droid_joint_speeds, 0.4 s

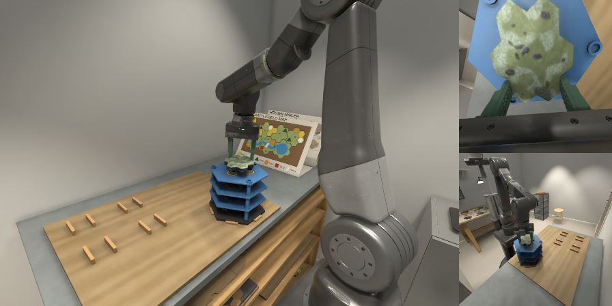R joints 7 25 87 -1 67 47, 501 -120 198, 0 -1 -100, 80 59 0, 65. Torso joints 464. Base. Camera -3 402 458, 70 -64 -32, -66 -75 5

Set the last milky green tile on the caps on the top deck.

[0.00, 0.01, 0.06, -0.01, -0.10, 0.01, 0.08, 0.000, 0.000, 0.000, 0.000]
